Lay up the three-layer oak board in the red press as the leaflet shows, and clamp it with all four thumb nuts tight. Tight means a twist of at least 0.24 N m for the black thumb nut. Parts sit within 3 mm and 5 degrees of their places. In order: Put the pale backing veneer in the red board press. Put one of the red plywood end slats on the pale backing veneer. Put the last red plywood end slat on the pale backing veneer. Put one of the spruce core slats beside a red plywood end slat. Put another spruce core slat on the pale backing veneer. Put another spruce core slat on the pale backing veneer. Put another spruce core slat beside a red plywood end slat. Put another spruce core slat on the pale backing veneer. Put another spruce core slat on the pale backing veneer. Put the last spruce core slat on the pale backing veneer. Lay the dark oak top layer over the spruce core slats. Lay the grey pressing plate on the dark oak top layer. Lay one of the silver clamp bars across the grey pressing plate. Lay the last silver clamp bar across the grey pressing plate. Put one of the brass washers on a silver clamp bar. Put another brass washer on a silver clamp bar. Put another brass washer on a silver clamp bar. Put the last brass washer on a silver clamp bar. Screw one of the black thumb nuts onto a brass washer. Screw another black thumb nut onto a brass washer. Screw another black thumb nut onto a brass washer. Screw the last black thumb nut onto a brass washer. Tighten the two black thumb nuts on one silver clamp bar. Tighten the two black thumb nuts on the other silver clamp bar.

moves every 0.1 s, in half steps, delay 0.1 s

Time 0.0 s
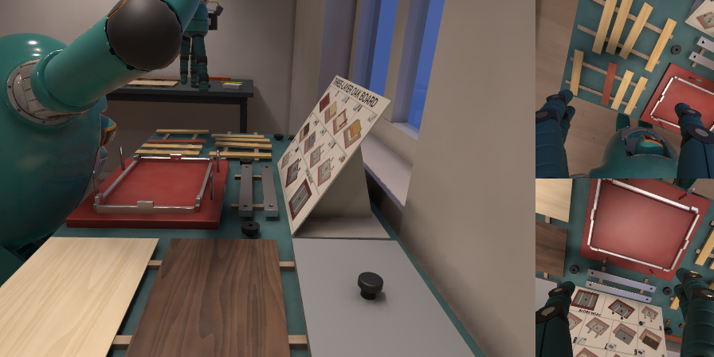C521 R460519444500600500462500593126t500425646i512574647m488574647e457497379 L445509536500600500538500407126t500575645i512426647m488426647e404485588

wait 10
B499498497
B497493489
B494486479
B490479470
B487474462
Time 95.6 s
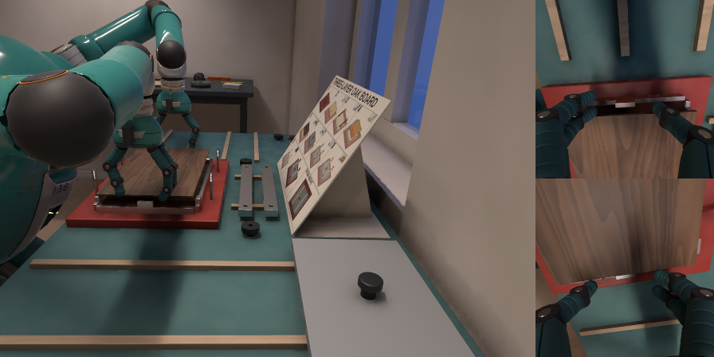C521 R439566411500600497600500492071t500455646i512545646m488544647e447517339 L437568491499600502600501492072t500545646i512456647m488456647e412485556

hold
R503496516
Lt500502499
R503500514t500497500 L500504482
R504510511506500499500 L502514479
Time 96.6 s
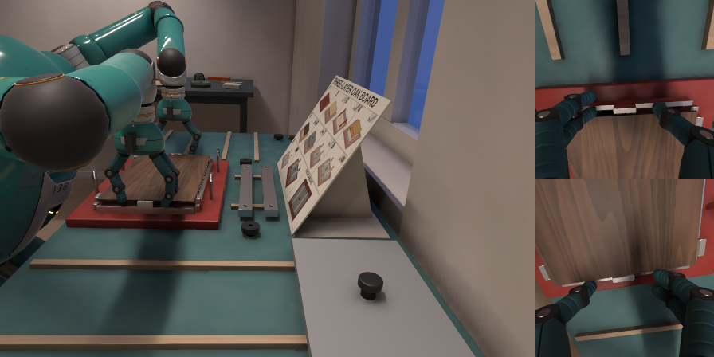C521 R440571411500600497600500493072t500454645i512544647m488544647e446519338 L437573491499600502600502493072t500544645i512456647m488455646e414486555

hold
Ri500499500 Lm500502501
R501498512
Lm500502501
R502498510 L501498484
R501498506i500499500 L499498488t500503500
R501498504t500499500 L500498490
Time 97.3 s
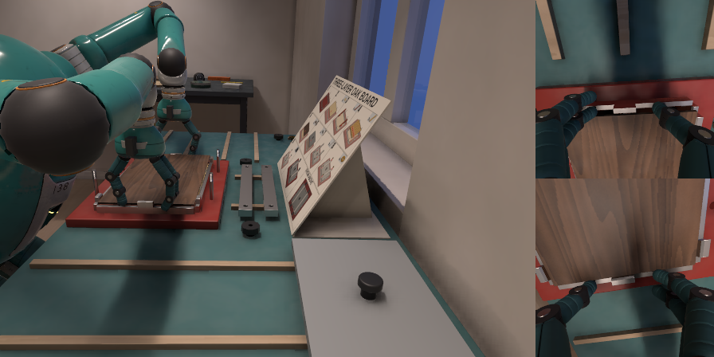C521 R440571411500600498600499493072t500454646i512544647m488544647e446519337 L437573491499600501600501493072t500545646i512456647m488456647e414486556

R502498500 L501500494m500502500
R501498496 L499500496498500498500
R501498494 L500500500
R501500494t500501500i500501500 L500500500
hold
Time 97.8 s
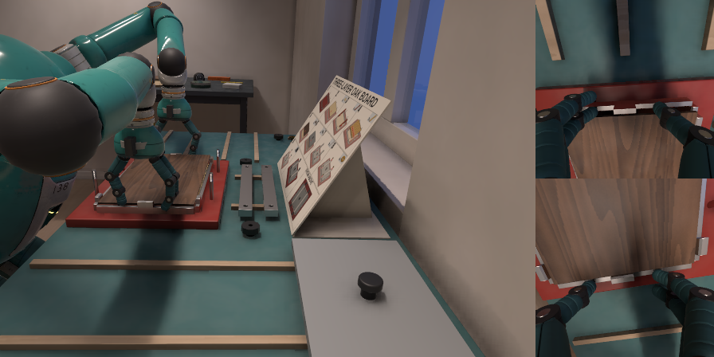C521 R440571410501600499600499492072t500454646i512543647m488544647e445519335 L437573492499600500600501493073t500546646i512456647m488456647e413487557

Li500501500
Lt500495500i500504500m500503500
Ri500499500m500499500 Lt500491500i500506500m500506500
R503482497500498500500t500509500i500491500m500491500 L500480502t500490499i500507499m500506499
R511452494500494500500t500512500i500488500m500488500 L501452506t500502500i500497500m500497500
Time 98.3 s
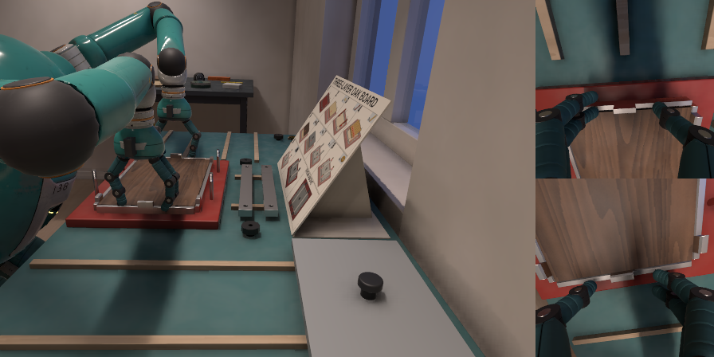C521 R441571409500600499600500492071t500455646i512543647m488543647e444518335 L437572492499600500600501493064t500541646i512460647m488460647e412486557

R540450477500480498500t500512500i500488500m500488500 L507432531500496498500
R580474454499460496500t500504500i500497500m500497500 L514426567500492500500
R606496439499448496500t500514497i500489498m500489498 L519426590500490500500
R614502433497442497500t500504499i500497499m500497499 L520430596500488500500
R614502433497442495500t500513497i500489498m500489498 L518440586502490500500
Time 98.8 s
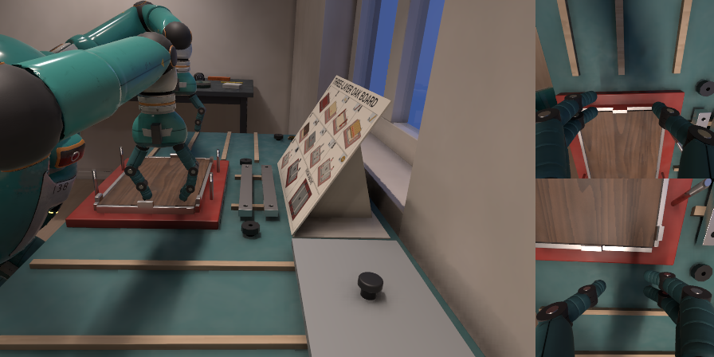C521 R459563399502600500597498524039t500472644i512528646m488528646e437516327 L440554507500600499600500499072t500545646i512456647m488456647e394488568

R615502435496442493500t500496501i500502501m500502501 L514454567502492502500
R614502433494442493500 L508472539
R614502433495442495500t500493502 L505490515502498500500
R615502435495442495500e513504512
R613500435492442493500 L500500500
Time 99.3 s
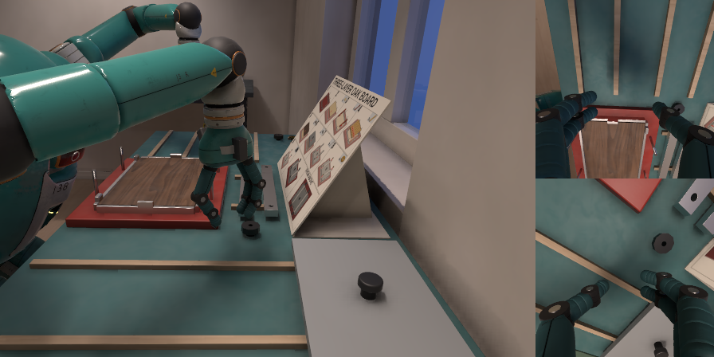C521 R491563381506600501570495571042t500470645i512529646m488529646e437518327 L443545519500600500600500504072t500545646i512456647m488456647e389490571

R613500435492442493500
R613500437492442493500
R609502438492444493500
R602500443491448494500
R592500450491454494500
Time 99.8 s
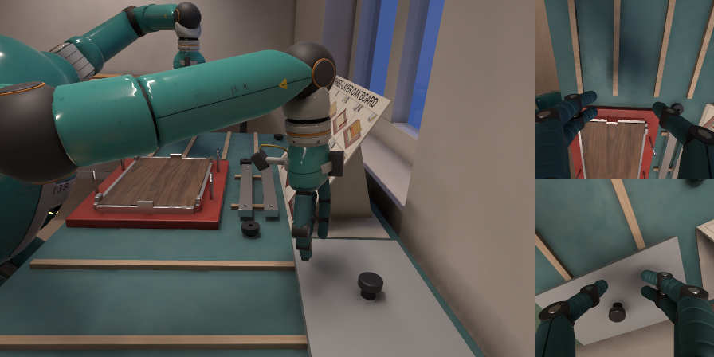C521 R524563362511599501519497598043t500469646i512529647m488529646e447520339 L443545519500600500600500504072t500545646i512456647m488456647e389490571

R577498459493462495500
R557498469493472495500
R530498486495484497500
hold
hold
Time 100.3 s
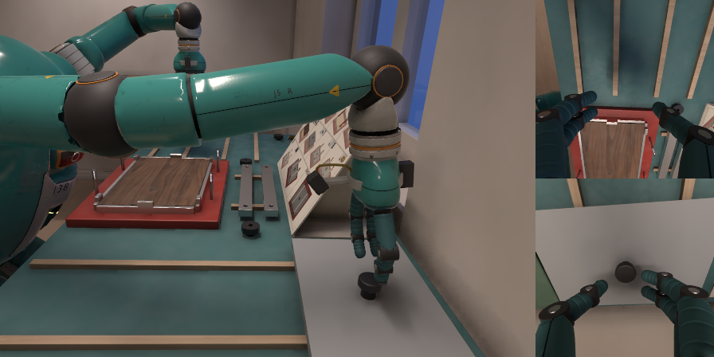C521 R536563355513599501497500600043t500469646i512529647m488529646e454518352 L443545519500600500600500504072t500545646i512456647m488456647e389490571

hold
R501524504500502498500
R501544506
R501548504
R501540504
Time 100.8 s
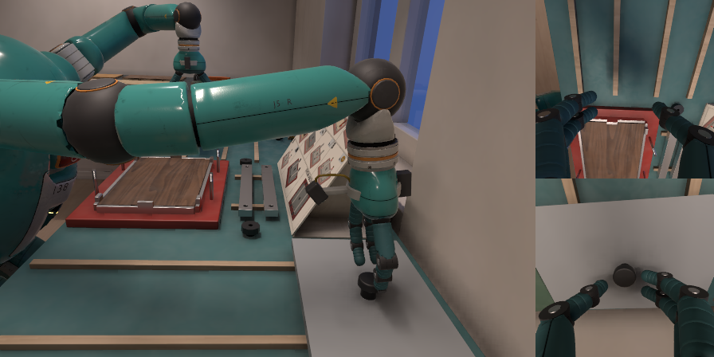C521 R536569356514599500498500600043t500469646i512529647m488529646e454522350 L443545519500600500600500504072t500545646i512456647m488456647e389490571

R500524502
hold
hold
Rt500504500i500496500m500496500
Rt500512500i500488500m500488500
Rt500512500i500488500
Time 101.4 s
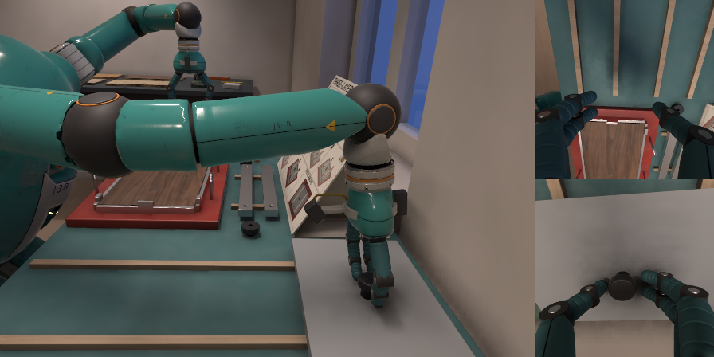C521 R536573356514599500498500600039t500471646i512527647m488527646e454524349 L443545519500600500600500504072t500545646i512456647m488456647e389490571

Rt500504498i500498499m500498499
Rt500512495i500494497m500494497
Rt500521490i500487494m500487494
Rt500524489i500484494m500484494
R500486500t500524489i500481493m500481493
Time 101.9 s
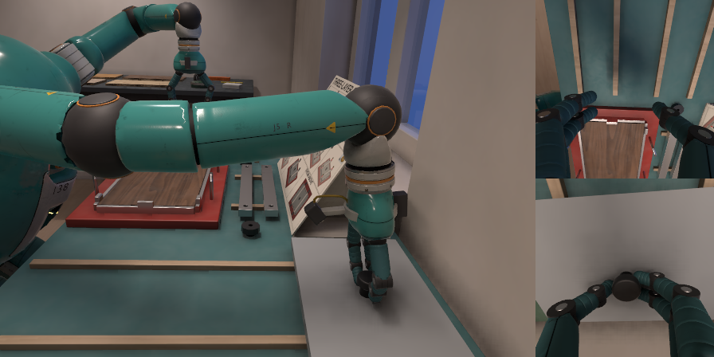C521 R536574356514599500498500600019t500482644i512518645m488518645e454524350 L443545519500600500600500504072t500545646i512456647m488456647e389490571

R498474500i500481493
R494458499i500480493
R485446499i500480493m500486494e488470482
R460450502t500521490i500476491m500488495
R431462504
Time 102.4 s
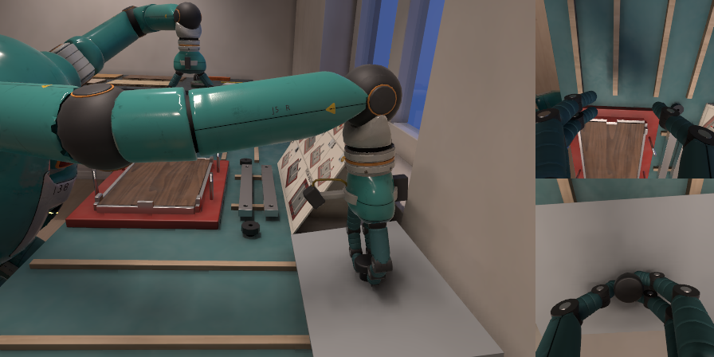C521 R534565356515599500498500600013t500485643i512519645m488512644e450519344 L443545519500600500600500504072t500545646i512456647m488456647e389489571

R411472503500500502500
R399470505503500503500i500478492m500489495
R395470504t500520491i500480493m500490496
R393470505501500504500e427470438
R393470506t500519491
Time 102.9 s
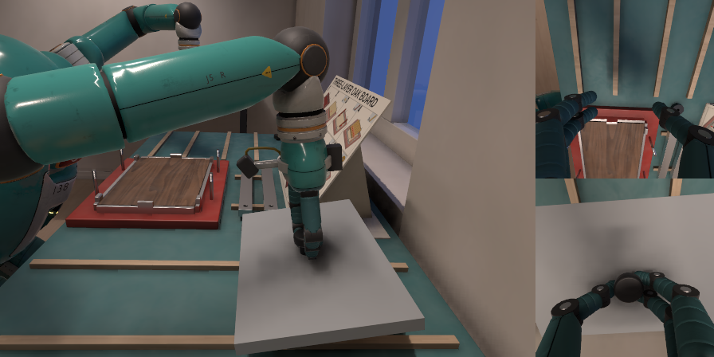C521 R508557357513599499498501600012t500486643i512519645m488512644e432515323 L443545519500600500600500504072t500545646i512456647m488456647e389490571

R394470510503500503500t500517492i500481494m500490496
R395474518503500505500t500516493i500482494m500491496
R398476532t500515493i500483494m500492496
R404482547501500506500m500493497
R409488560t500514494i500484495
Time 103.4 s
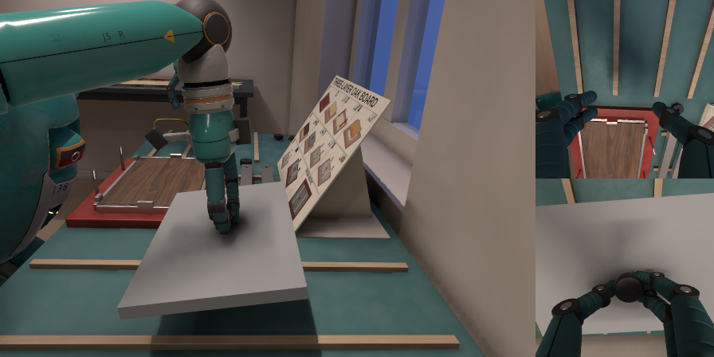C521 R479551362511599499498501600013t500485643i512519645m488512645e417507314 L443545519500600500600500504072t500545646i512456647m488456647e389489571

R417492569503500503500m500494497
R420494574503500505500
R423494580
R425494581501498504500t500513495e539502520
R428498585501498506500e556504533
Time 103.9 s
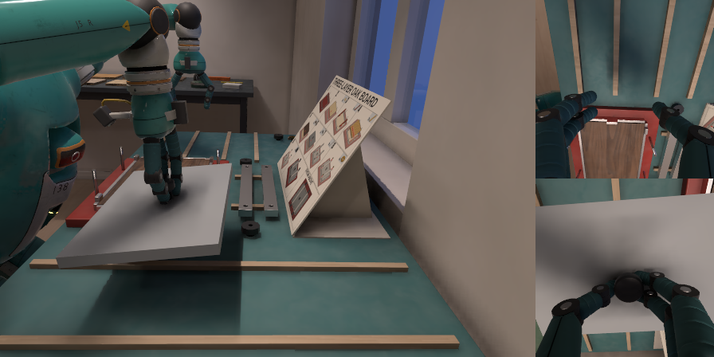C521 R456551381508600499497501600013t500485644i512519645m488512644e420506316 L443545519500600500600500504072t500545646i512456647m488456647e389490571

R436500591t500513494m500494498e573508546
R449504599503500503500
R461508602501500504500
R474512606501500506500
R486514609t500512495i500485495m500495498
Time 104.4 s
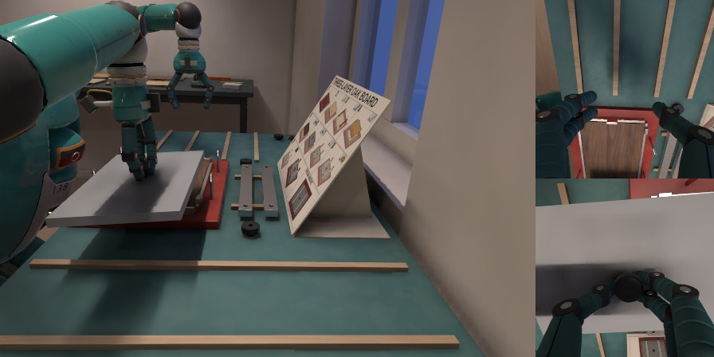C521 R442553407504600499497501600014t500485644i512519646m488512645e445510337 L443545519500600500600500504072t500545646i512456647m488456647e389489571

R492516608
R492516608500500502500m500496498e555506615
R494516608i500486495e543506614
R494516608502498502500t500511495e531508608
R494514595503498503500e520510594
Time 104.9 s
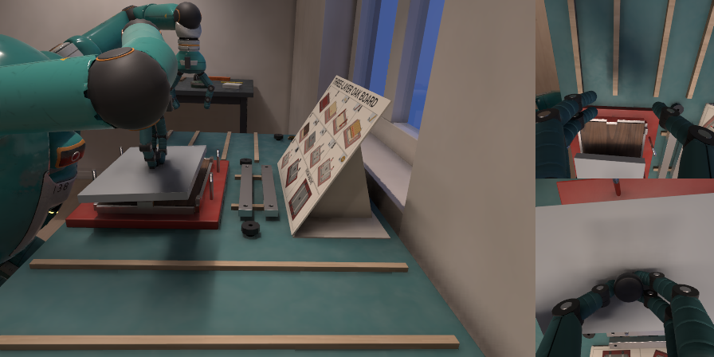C521 R439559439501600499496501600014t500485644i512519646m488512645e459513369 L443545519500600500600500504072t500545646i512456647m488456647e389489571

R496510577e510504576
R498506547e504500546
R500498518
Rt500512495i500485495m500495498
hold
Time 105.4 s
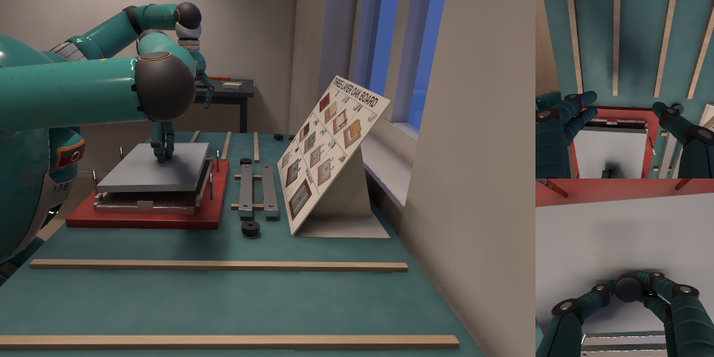C521 R439561451500600499496501600014t500485644i512519646m488512645e461514380 L443545519500600500600500504072t500545646i512456647m488456647e389489571

R500496500i500484494
R500500498500502502500
R501506494501502506500
R503512493501502506500
R503514495501502504500
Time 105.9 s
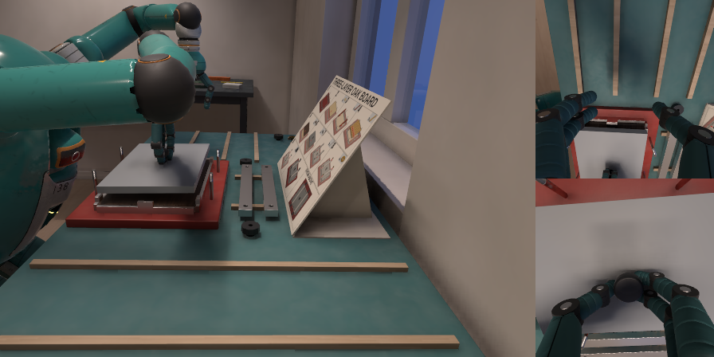C521 R439562450498600500497500600014t500484644i512519646m488512645e461516379 L443545519500600500600500504072t500545646i512456647m488456647e389489571

R503514495
R503508495
R500502498
R495502503
R495502503
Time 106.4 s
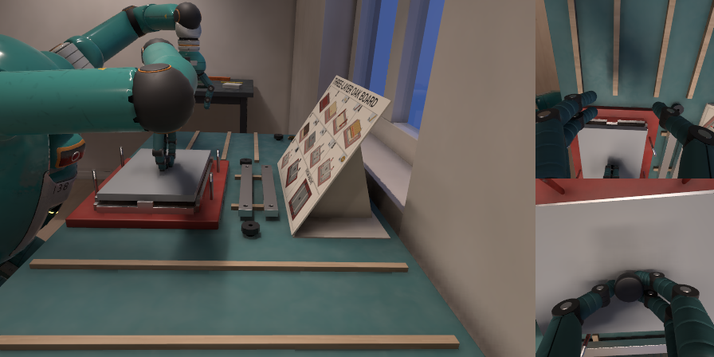C521 R439566450497600500498500600014t500485644i512519646m488513645e461518378 L443545519500600500600500504072t500545646i512456647m488456647e389489571

R500502500i500482493
R502504498i500484495
R502506498
hold
R500498498
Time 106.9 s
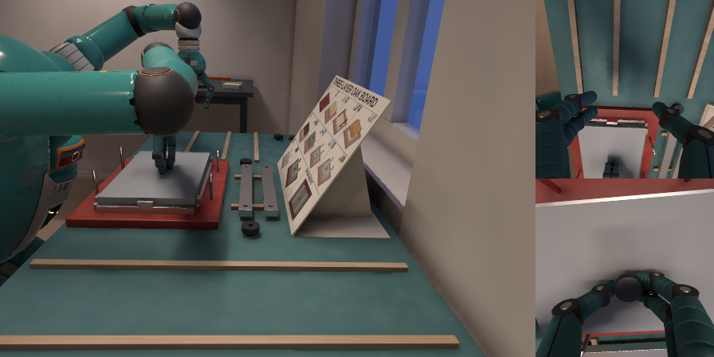C521 R439568450497600500498500600014t500485644i512519646m488513645e461519378 L443545519500600500600500504072t500545646i512456647m488456647e389489571

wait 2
R500500498t500508497i500489496m500496498
R500498498t500502499i500497499m500499499
Rt500499500i500501500m500501500
R500496500t500497500i500502500m500502500
R500494500t500496500i500503500m500503500
Rt500495500i500504500m500505500
R500494500t500489501i500509500m500512500
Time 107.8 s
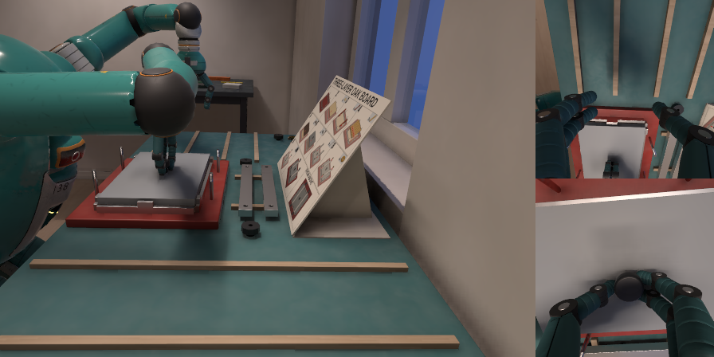C521 R439567450497600500498500600022t500481644i512523646m488518646e461519378 L443545519500600500600500504072t500545646i512456647m488456647e389489571

Ri500510500m500513500
R500498498i500508500m500512501
R500494498i500501500m500504500
R500480500i500497500m500499500
R509466502498508500500t500499500m500498500
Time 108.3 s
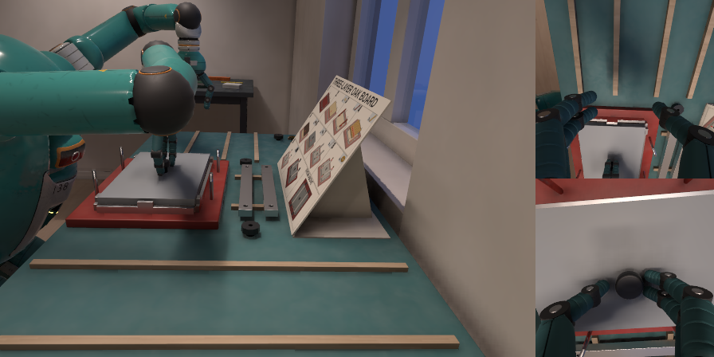C521 R439565449497600500498500600043t500471645i512532646m488531646e461517378 L443545519500600500600500504072t500545646i512456647m488456647e389489571

R543474501498540500500
R578492500498572498500
R594506498497586497500
R596512500499590496500e498494492
R598516500499592496500e500496498
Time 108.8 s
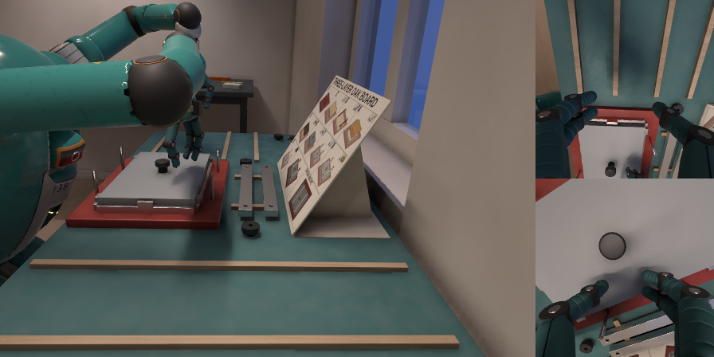C521 R459562450497600500558502581042t500470645i512530646m488529646e460515375 L443545519500600500600500504072t500545646i512456647m488456647e389489571

R598514500499592496500e501502504
R596514500499590496500e501500512
R590512499499584494500
R572512501499568494500
R549510502502548498500
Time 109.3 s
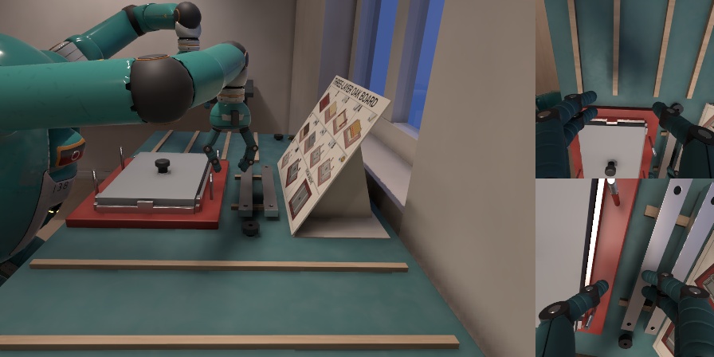C521 R482566450499600499598501520042t500470645i512530646m488529646e461515379 L443545519500600500600500504072t500545646i512456647m488456647e389489571

R527504500502524498500
hold
R498500500500500498500
hold
hold
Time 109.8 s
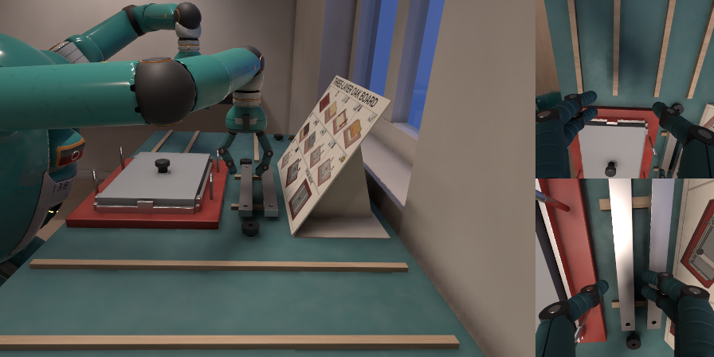C521 R486567450500600500600500504042t500470645i512530646m488529646e461516380 L443545519500600500600500504072t500545646i512456647m488456647e389489571

R501506504t500502500i500497500m500498500
R500514508t500504500m500497500
R498518511t500501500
R498518509t500505499i500496499m500496499
R497520507t500499500i500500501m500500501
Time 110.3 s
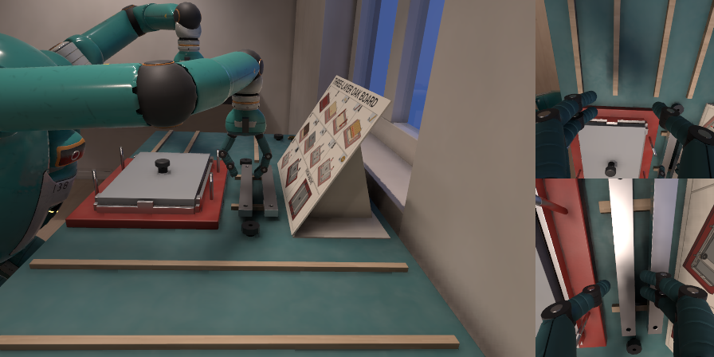C521 R486570452500600500600500504036t500473645i512526646m488526646e461517382 L443545519500600500600500504072t500545646i512456647m488456647e389489571

R499524506i500501501m500501501
R499528504
R500530500
R500520500
hold
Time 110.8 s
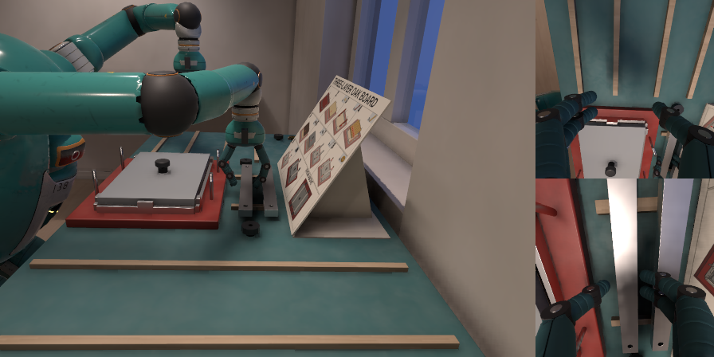C521 R486577453500600499600500504038t500472645i512527647m488527647e461521382 L443545519500600500600500504072t500545646i512456647m488456647e389489571

hold
hold
Rt500507501i500491500m500491500
Rt500502500i500497499m500497499
Rt500511497i500490497m500490497
Rt500520492i500484494m500484494
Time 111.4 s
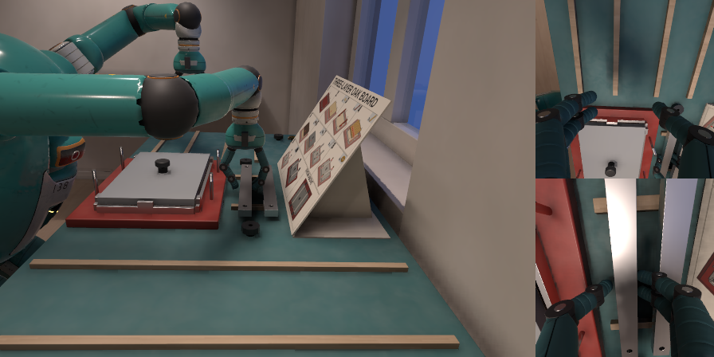C521 R486577453500600500600500504028t500477645i512522646m488522646e461521382 L443545519500600500600500504072t500545646i512456647m488456647e389489571

Rt500525488i500479492m500479492
hold
R500494500t500524489i500479493m500480493
R500486500
R500472500i500479492
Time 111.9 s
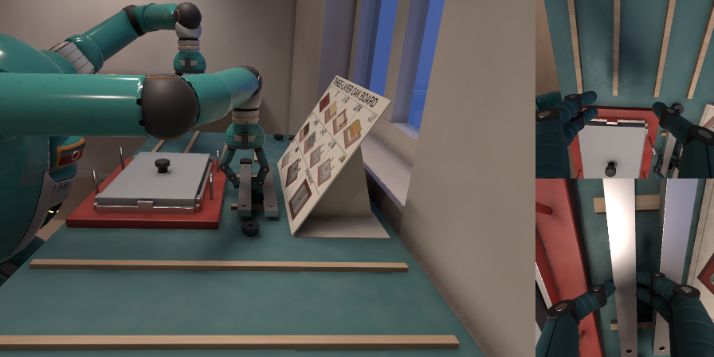C521 R486576453500600500600500504022t500481643i512520646m488520646e461521382 L443545519500600500600500504072t500545646i512456647m488456647e389489571

R500460500500498500500
R495444503500494500500
R487428507500488502500e497458507
R470416513500474502500e496452509
R451412519498454500500e495456513
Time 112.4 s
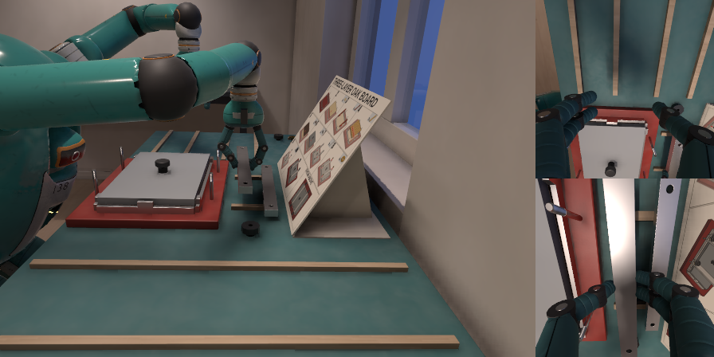C521 R483560454500600500599500515022t500481644i512519646m488520646e461512383 L443545519500600500600500504072t500545646i512456647m488456647e389489571

R431426529500434500500e494464518 Le500502500
R412456537498418500500e495478526
R400480540498408500500e496488531
R398502540498406502500e499506535
R400510540500406502500e500512537
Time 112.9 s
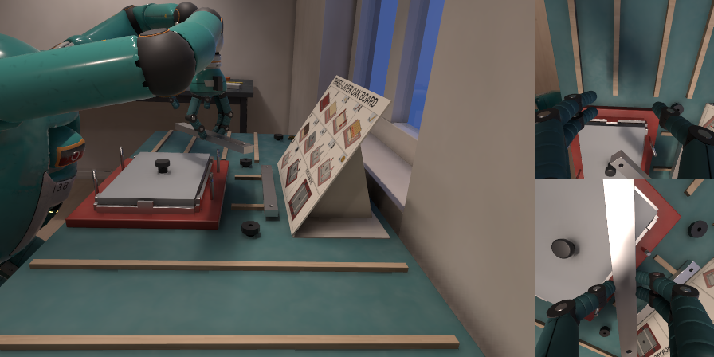C521 R456550464501600500552500585022t500481644i512519646m488520646e460507390 L443545519500600500600500504072t500545646i512456647m488456647e389489571

R400518540500408502500e497512546
R413520535500418502500
R436520526500438500500
R460518515498464500500
R483506506500486502500
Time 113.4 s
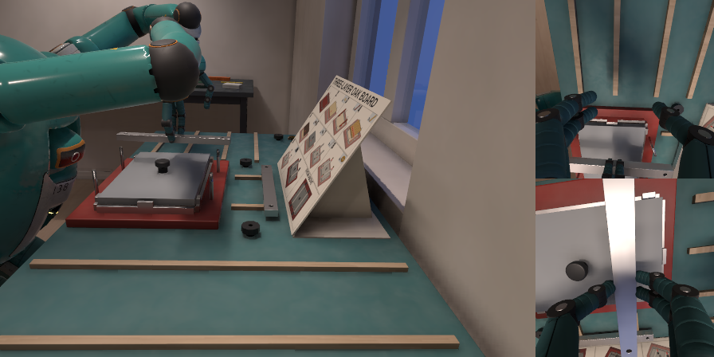C521 R438555471501600500498500600022t500481644i512519646m488520646e459511401 L443545519500600500600500504072t500545646i512456647m488456647e389490571

R498500500
hold
hold
R496502501502500500500
R494508501504500499500
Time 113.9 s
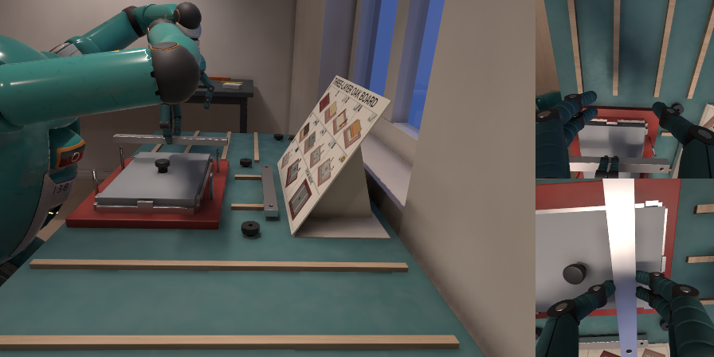C521 R437556471500600501496499600022t500481644i512519646m488520646e459512400 L443545519500600500600500504072t500545646i512456647m488456647e389490571

R494512501504500501500
R494514501504500501500
R496516501
R498516500
hold
